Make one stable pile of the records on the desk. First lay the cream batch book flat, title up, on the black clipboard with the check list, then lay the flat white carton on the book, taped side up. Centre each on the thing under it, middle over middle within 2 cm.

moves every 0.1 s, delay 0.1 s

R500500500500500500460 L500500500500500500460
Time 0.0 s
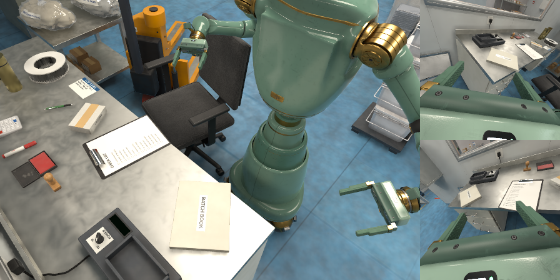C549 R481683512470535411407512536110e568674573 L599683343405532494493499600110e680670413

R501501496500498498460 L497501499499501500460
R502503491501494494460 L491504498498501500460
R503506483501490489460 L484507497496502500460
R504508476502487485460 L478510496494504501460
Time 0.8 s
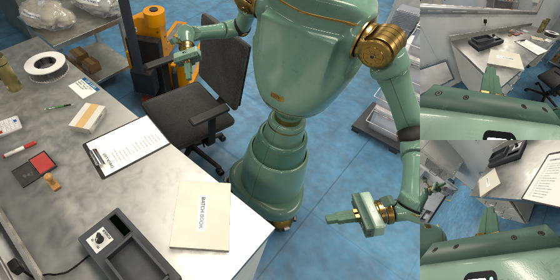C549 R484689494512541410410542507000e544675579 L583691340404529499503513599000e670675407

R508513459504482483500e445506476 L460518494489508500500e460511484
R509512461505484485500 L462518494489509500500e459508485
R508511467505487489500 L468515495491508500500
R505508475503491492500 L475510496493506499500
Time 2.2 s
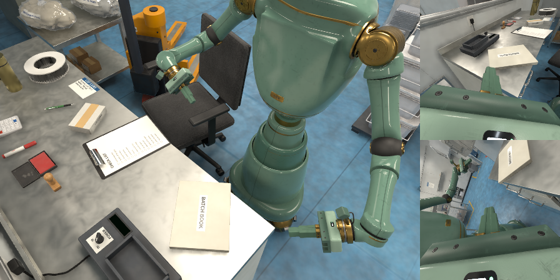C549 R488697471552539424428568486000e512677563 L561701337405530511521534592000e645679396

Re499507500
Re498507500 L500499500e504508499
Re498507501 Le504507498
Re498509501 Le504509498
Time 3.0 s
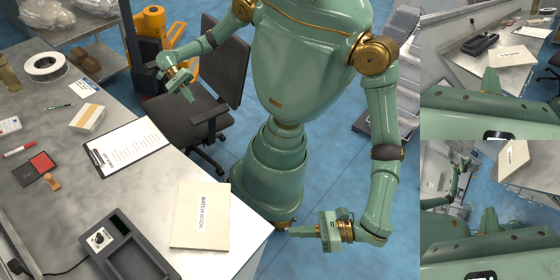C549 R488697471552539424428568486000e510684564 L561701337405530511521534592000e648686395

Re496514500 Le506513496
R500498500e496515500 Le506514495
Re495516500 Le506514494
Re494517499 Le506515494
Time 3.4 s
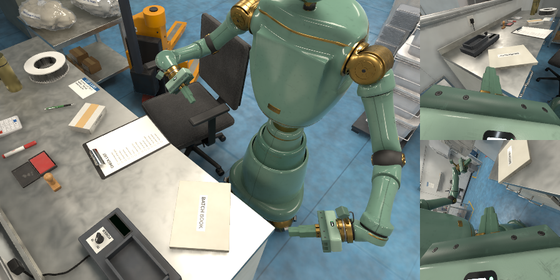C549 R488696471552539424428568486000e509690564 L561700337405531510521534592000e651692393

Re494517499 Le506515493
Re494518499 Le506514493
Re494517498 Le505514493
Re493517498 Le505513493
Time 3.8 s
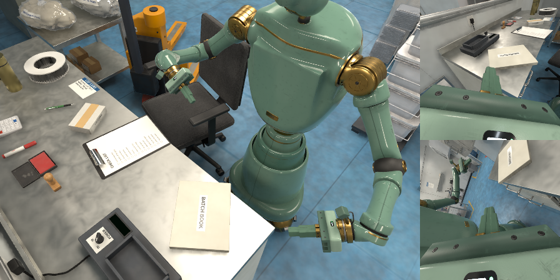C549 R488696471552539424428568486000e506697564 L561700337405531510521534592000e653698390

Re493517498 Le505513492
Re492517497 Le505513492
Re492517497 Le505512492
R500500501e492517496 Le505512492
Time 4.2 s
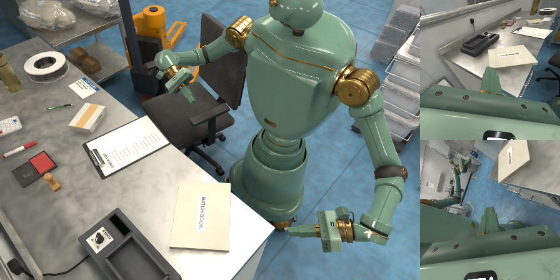C549 R488696471552539424428568486000e502707563 L561700337405531510521534592000e656705385

Re491518495 Le504512492
Re490518495 Le504512491
Re489518494 Le504512491
Re489518494 Le503511491
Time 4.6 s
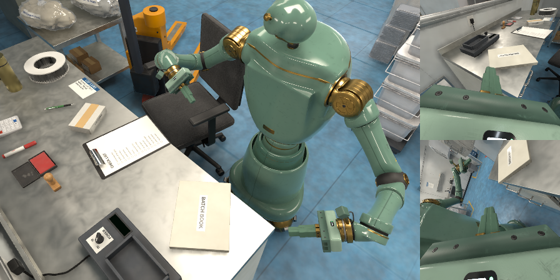C549 R488696471552539424428568486000e497714561 L561700337405531510521534592000e658710382

R500500500e489517494 Le503511491
Re488517493 Le503511491
Re487517493 Le502511491
Re487517492 L500500500e502511491
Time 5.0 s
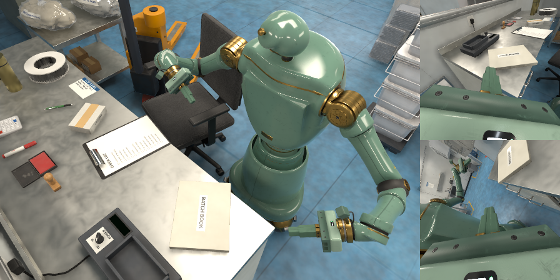C549 R488696471552539424428568486000e492722558 L561700337405531510521534592000e659715378

Re486516492 Le502510491
R500500500e486516492 Le502510491
Re486515492 Le501511492
R500500500e487512493 L500500500e500509493
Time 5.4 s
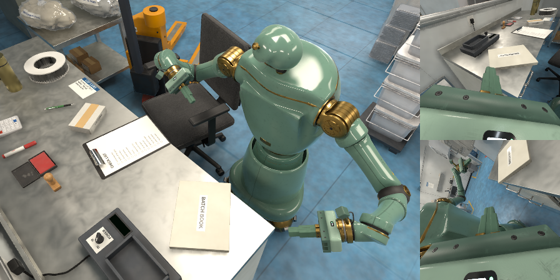C549 R488697471551539424428568486000e486728555 L561700337405531510521534592000e660719374

Re489510495 Le500507494
Re491508496 L500500501e500506495
R500501500e492507496 Le500506496
Re493506496 Le500505496
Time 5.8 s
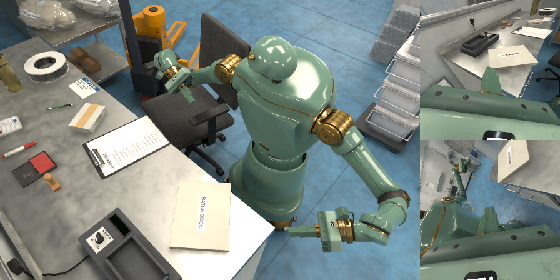C549 R488696471552539424428568486000e481732553 L561701337405531510521534592000e660722371

hold
Re496504498 L500501500e499504498
Le499504498
L500501500501500500500
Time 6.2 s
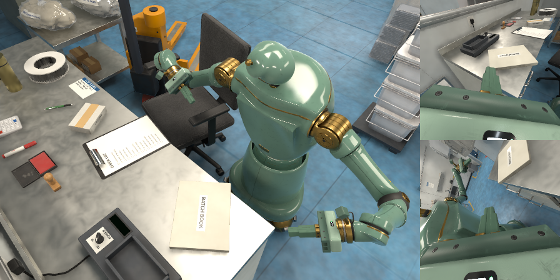C549 R488697471552539424428568486000e480733552 L561700337405530510521534592000e660723370

hold
hold
hold
R502503492501498498500 L492504499498503500500
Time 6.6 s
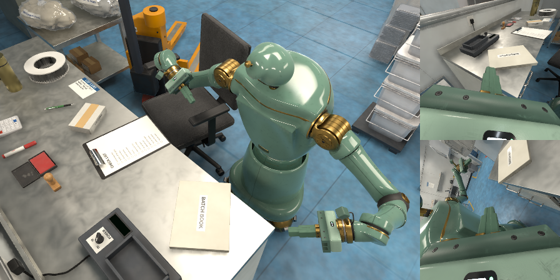C549 R488697471552539424428568486000e479733552 L561701337405530510521533592000e660723370

R504506484503496497500 L483508498495506500500
R505509475504494498500 L474512496492509499500
R507511469505493498500 L467514496490511499500
R509513463506493500500 L461516496488513499500e464502475
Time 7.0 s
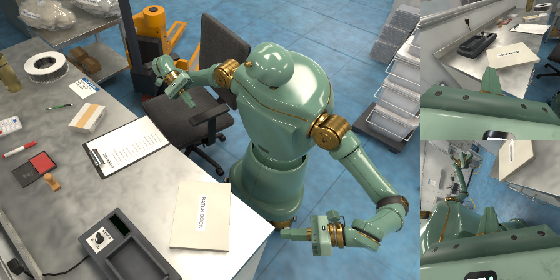C549 R490700462558540430431571484000e472727549 L552705336407533518531541586000e653720363

R509514460506494502500 L457518496487515499500e450511475
R509514460507496506500e470478468 L454518496486517498500e443510476
R510513462507498510500e473489456 L454517497485518497500e439505480
R510513462507500514500 L454517499485518496500e437500484
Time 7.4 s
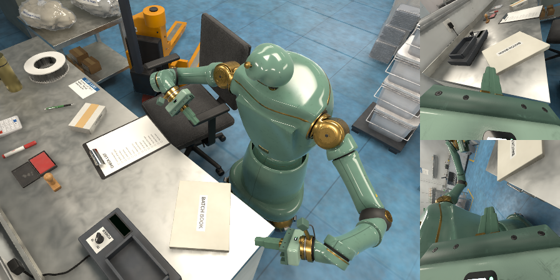C549 R493706445562551440429569485000e458718535 L533712334414540533551555566000e630723353

R509513463507502518500 L455517499485519496500e436494487
R509512466507503521500 L456515500485519495500e437488491
R509511468506504523500 L458514500485519495500
R509510471506505525500 L461513500485518495500
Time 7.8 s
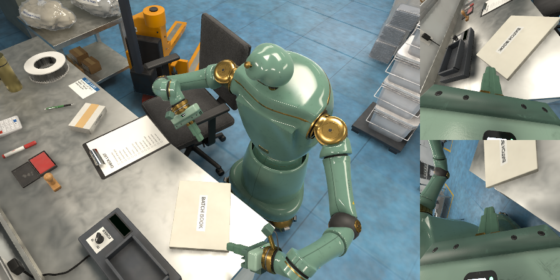C549 R497712429544572446413549494000e450712511 L513720334429553546570562536000e602718349

R508508474506505526500 L463512500486517495500
R506507478505506525500 L468510501488516496500
R504506482505506522500 L474508501489513496500
R504503487504504518500 L480506501491510497500
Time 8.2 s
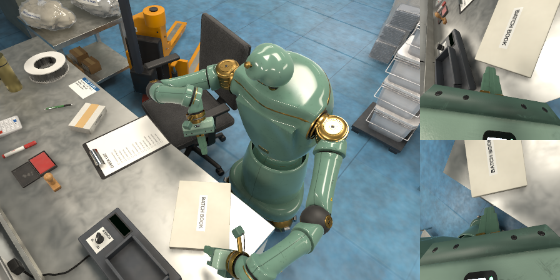C549 R500715419515586451402519503000e449701494 L500724334444565551578562508000e584710351

R504502491503502513500 L486504501494507498500
R502501496501501507500 L493502501497503499500
L497500501498501499500
hold
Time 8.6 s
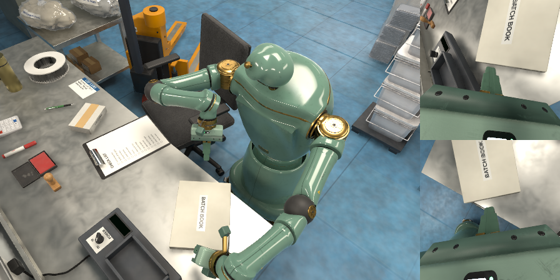C549 R501717414496589455400499508000e451692483 L494726334452571551580559494000e572702355

hold
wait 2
R501499501
L501499501
hold
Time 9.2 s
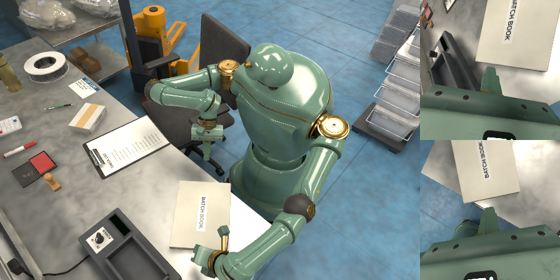C549 R501717415495589455400499508000e451692483 L494726334452572551581559493000e572701355

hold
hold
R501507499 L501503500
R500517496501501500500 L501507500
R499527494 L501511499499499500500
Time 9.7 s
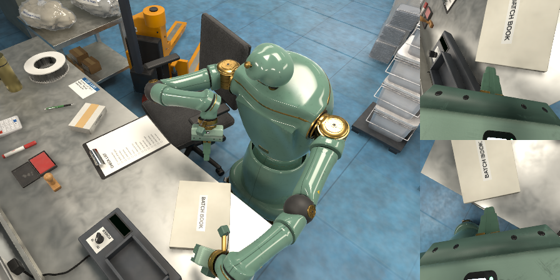C549 R501719414495589455400499508000e451694482 L494727334452572551581559493000e572702355

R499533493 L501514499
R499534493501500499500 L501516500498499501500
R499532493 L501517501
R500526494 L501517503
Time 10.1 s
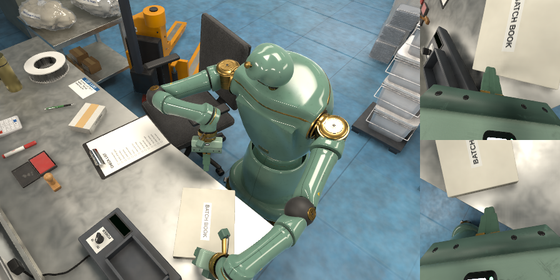C549 R500733411496590457400500508000e452703483 L494734334451572548580559493000e575708355

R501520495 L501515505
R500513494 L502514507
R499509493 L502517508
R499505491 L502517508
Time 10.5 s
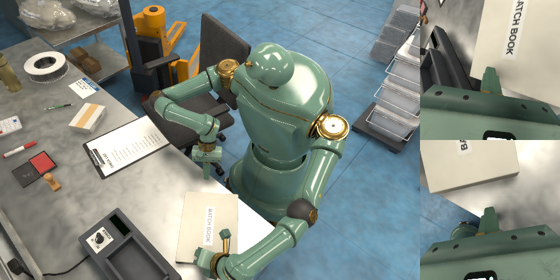C549 R500741408496590457400499508000e453707482 L494737336449571548579561493000e577711355

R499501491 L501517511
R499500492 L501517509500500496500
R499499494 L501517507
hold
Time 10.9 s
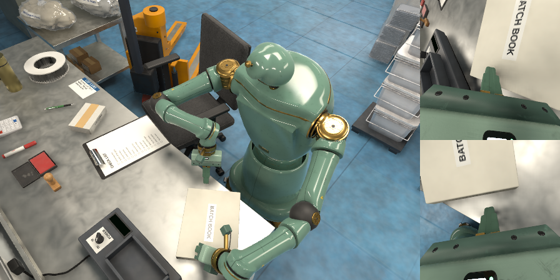C549 R500742405496590457400499508000e454707480 L494737339448571548578562493000e579714355

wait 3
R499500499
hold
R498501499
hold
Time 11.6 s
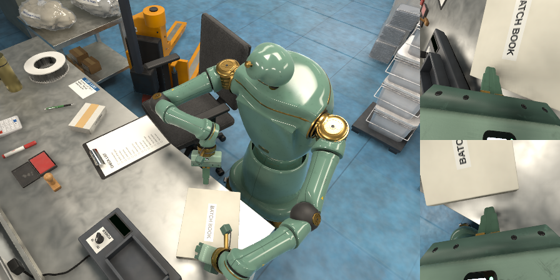C549 R499742404496590456400499509000e454707480 L494737339448571547578562493000e579714355

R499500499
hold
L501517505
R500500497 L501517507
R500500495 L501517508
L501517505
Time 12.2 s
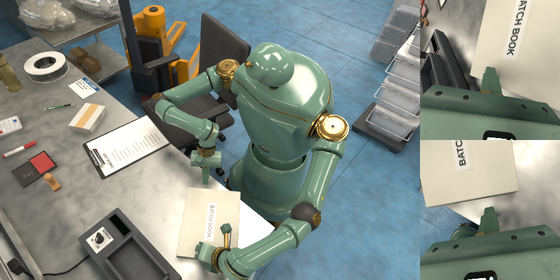C549 R499742404496590456400499509000e454707479 L494737340448571548579562493000e580715355

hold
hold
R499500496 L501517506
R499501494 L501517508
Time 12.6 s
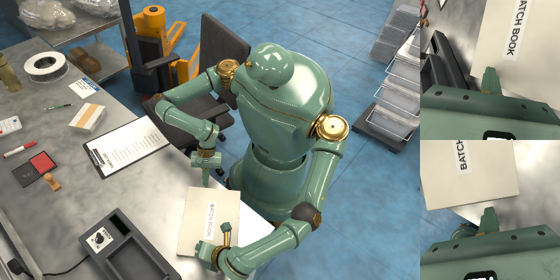C549 R499742403496590456400499509000e454707479 L494737340448571547578562493000e580715355

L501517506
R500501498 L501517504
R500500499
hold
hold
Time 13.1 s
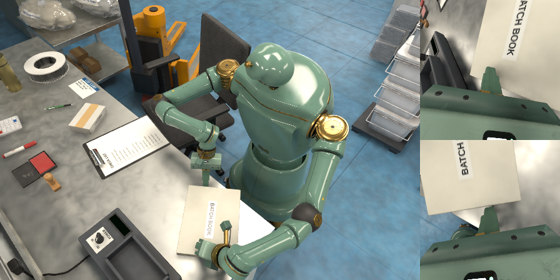C549 R499742402496590456400499509000e455707478 L494737341448571547578562493000e581716355

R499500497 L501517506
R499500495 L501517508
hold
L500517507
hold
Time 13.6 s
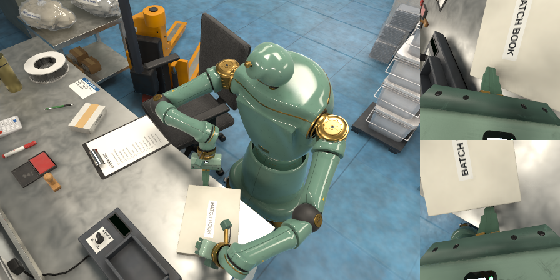C549 R500742402496591458400500509000e455707478 L495737342448572546579561493000e581716355

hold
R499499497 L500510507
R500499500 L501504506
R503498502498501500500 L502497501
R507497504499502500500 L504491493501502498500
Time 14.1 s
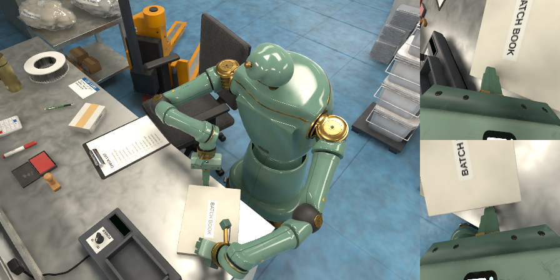C549 R500742402496590457400500509000e454707478 L495737342450573547580560493000e581716354

R514498505500502501500e502490492 L508490479501502499500
R520500504500503501500e504489487 L511495470500503500500
R519501502500503500500e505493486 L510499471500503500500
R514500501e504495489 L508500477
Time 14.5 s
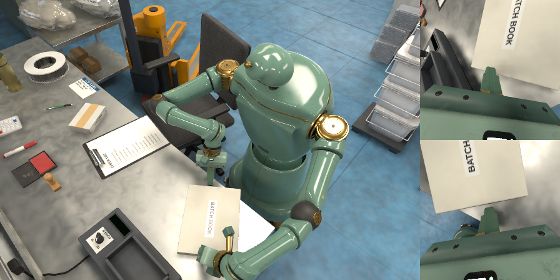C549 R505741403494590457401499512000e456704474 L498734334452572549580559491000e578709354

R508500501500501500500e502497494 L504500488
hold
hold
hold
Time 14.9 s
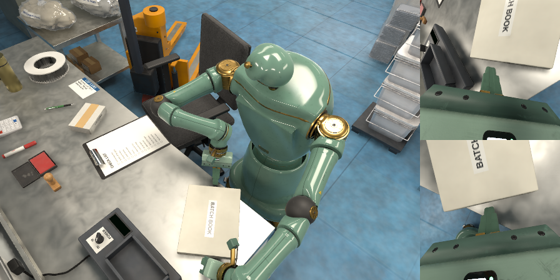C549 R509741403493590457401499514000e457702471 L499734328453572550580559490000e574702354

hold
L501499501500501500500
R501500501
L500500500
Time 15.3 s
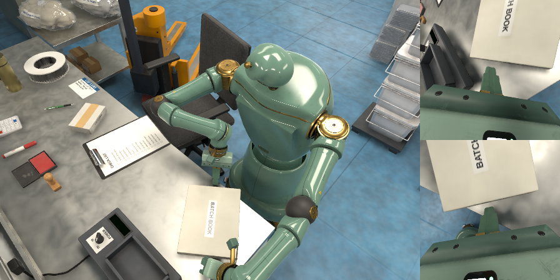C549 R509741403493590457401499514000e457702471 L500734328453573550580559489000e573702354

hold
hold
hold
R501501500 L501504502
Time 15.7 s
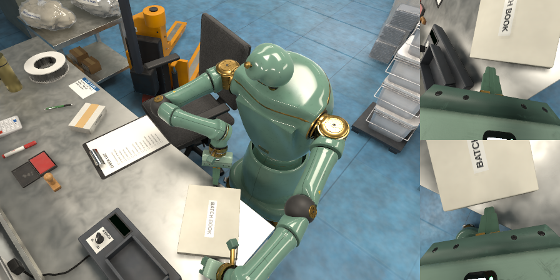C549 R509741404493590457401499514000e457702471 L499734328453573550580559489000e573701355

Re499495500 L502508504
R500502499 L503512505500499500500
R499502498500499500500e499495500 L503514506
R500501496e500496499 L502512507
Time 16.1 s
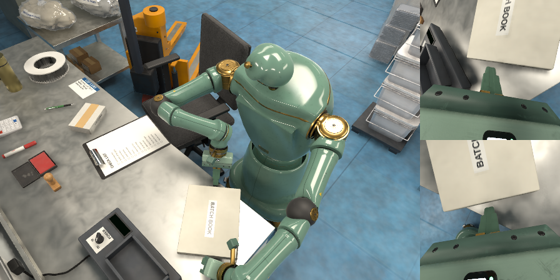C549 R509742403493590457401499514000e456700471 L500738329453573550580559490000e577708354

R500501495 L501508508
R500500494 L502503509
R499500493 L502501509
R499500493 L502500508
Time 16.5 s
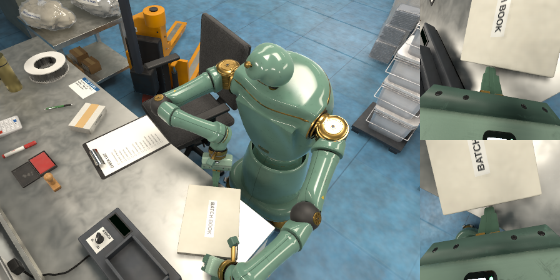C549 R509743401494590457401499513000e457700470 L501741332453573549580559490000e580712353

R498498491 L500500510
hold
hold
R498493490 L497496510
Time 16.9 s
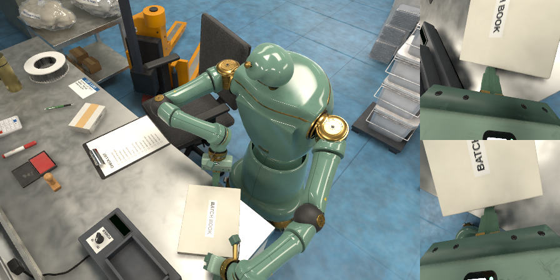C549 R509743401494591460401499513000e457700469 L502741332452574548580559490000e582713353

R498488490 L497490510
R498482491 L497484511
R497479493 L497482511
R493479499497499500500 L495480513502500500500
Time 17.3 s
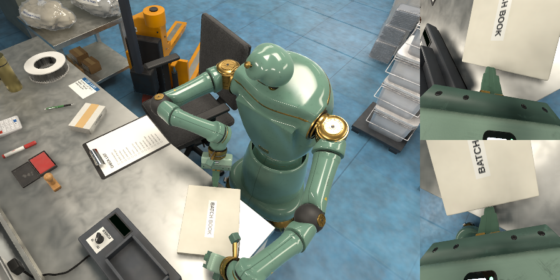C549 R508737399494591458401499513000e457696469 L501736334452573548580559490000e582711353

R488482509499498500500 L494481511501498500500
R480485515499496500500 L490485515501497500500
R474491519499495500500 L486490519501496500500
R468495523500494500500 L482495523500494500500
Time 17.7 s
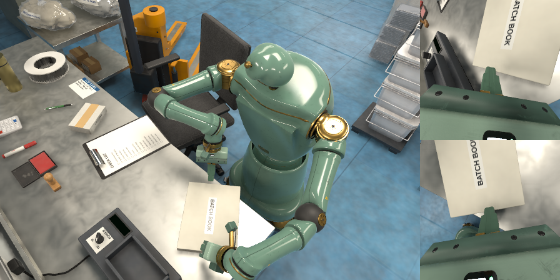C549 R502731404496590456400499509000e452694479 L497729339451573547581559494000e582711353

R464498526500493500500 L480498526500493500500
R463500527500492500500 L480499528500493500500
R463500527500492500500 L480499529500493501500
R462499527500493500500 L480499528500492501500
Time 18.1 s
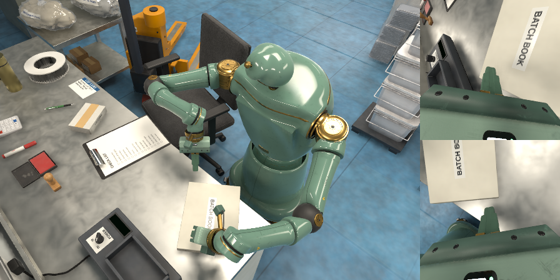C549 R486730415500590456400499497000e447695502 L489729351446573542581558502000e580715354

R462500527500493500500 L479499529501492500500e490510508
R462500526501493500500 L479499530501493500500e488509509
R461500526501493500500 L479499529500493501500e488507509
R462499526500492500500 L480499529500493501500
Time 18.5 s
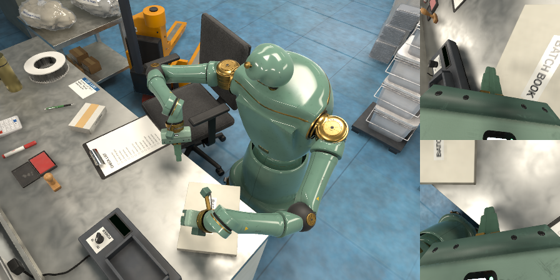C549 R469730427505590457401499486000e449694521 L479729363442573536580558512000e576719358

R462499526500492500500 L479499531500492500500
R461500525500493500500 L478500531500492500500
R461500525500493500500 L479499531500493501500
R461499525500492500500 L479499531500493501500
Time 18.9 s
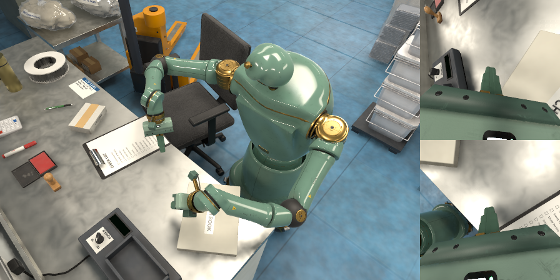C549 R452730438511590457403500475000e452693534 L470729377438573528578559521000e569719363

R461499525500492501500 L478499532500492500500
R461500525500492501500 L478499532500492500500
R460500526500492500500 L478499532500492500500
R461500525500492500500 L478499533500492500500
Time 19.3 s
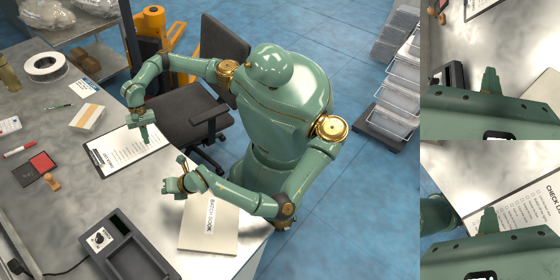C549 R437730448515590458406499465000e454693538 L461729389435573522576559529000e562719368

R461500524501493501500 L478499534500492500500
R460499524501492501500 L477499534499492501500
R460499524500492501500 L477499533499492501500
R463501523500493501500 L478500532500493500500
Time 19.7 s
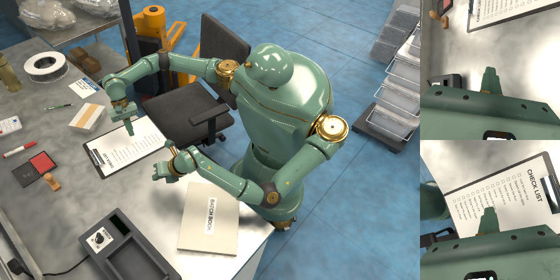C549 R418730461521590461412500452000e453692536 L450729405433573512571559539000e550716381

R467503521501493501500 L480502530500493500500
R473506516501494501500 L485505523500494501500
R480507511501496501500 L489507517500496501500
R488507506 L494507510
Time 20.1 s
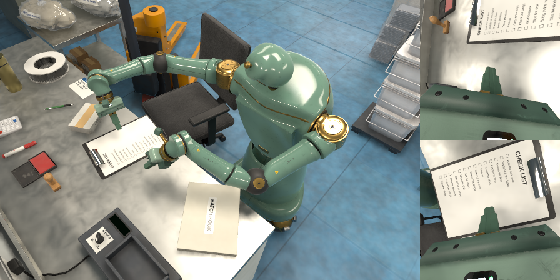C549 R405732469524590463416499445000e451691531 L443730416432573507567559545000e544714389

R495507503501499501500 L497506505500499500500
R499504501 L499504502
R500501500
R500500500500500500500
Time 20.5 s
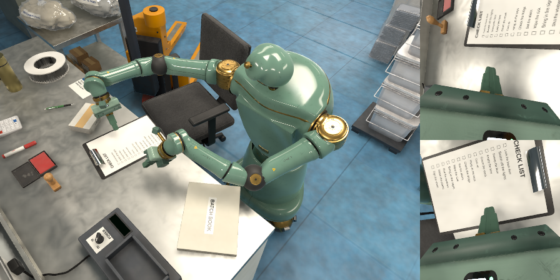C549 R402735471524590464418499443000e450692528 L440733419432573505566559547000e543715393

hold
R501499500
R502498500 L502499499499500501500
R510495496499501500500 L506494494497501503500
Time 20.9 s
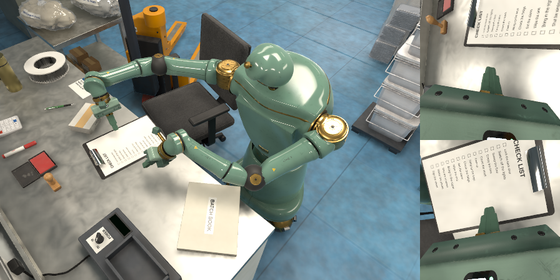C549 R402735471525590464418500443000e450692528 L440733419432573505566559546000e543715392

R519492491499502499500 L510488487495503505500
R530488487498504498500 L515482479493504508500
R538485482497505498500 L519479473491505510500
R544484479497506497500 L522477468490506510500
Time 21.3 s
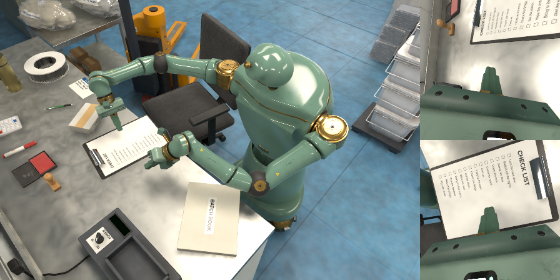C549 R411731466524589461415500447000e453692536 L445728412425566502562569538000e550718382

R548484477497507497500e507496517 L524477465490507510500e529502465
R549485476498508497500 L525478464491508509500e532500465
R549486476498508497500 L525480464492508508500e532500468
R549488476498508498500 L525484463493508506500
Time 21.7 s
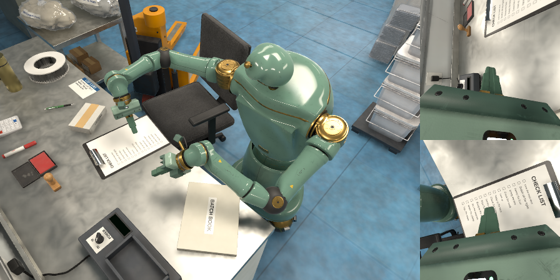C549 R429725457523587456411500455000e455691541 L454719399417556502555580523000e560719371

R549490476498508498500 L525486462494508504500
R550491475498508498500 L526488461495508503500
R550492474499508498500 L526491461496508501500
R549495474500509498500 L526495461498508499500
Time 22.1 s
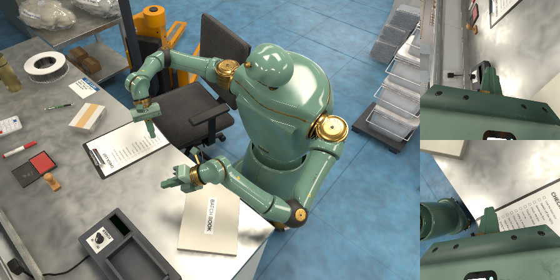C549 R452721444518585451405502468000e454691539 L467713380414550508551586507000e578718357

R548496474500509499500 L526497460499508497500
R548498474500509499500e490498468 L527500460500509495500
R548500474501510499500 L527504460500509493500
R547502474501511499500 L528508460501509491500
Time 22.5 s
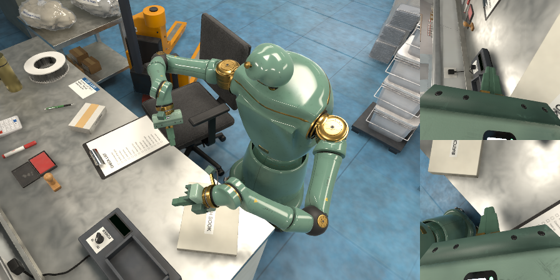C549 R473720432512585450402503482000e450691525 L478712362419555518556583499000e589713351

R546505473502511500500 L527511460503509489500
R546507473503511500500 L527514460504509486500
R545508474503511500500 L527516460504509485500
R542509476503510501500 L526518463505509484500
